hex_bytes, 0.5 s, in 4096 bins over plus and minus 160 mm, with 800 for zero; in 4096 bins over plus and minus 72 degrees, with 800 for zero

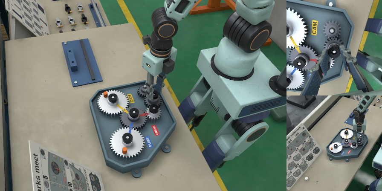R 90 727 653, 0 100 0, 71 -1 70, 31. Base. Camera 828, 5 75 65, 100 -7 0

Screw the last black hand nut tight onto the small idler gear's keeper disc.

800800800800800800AAA800800800
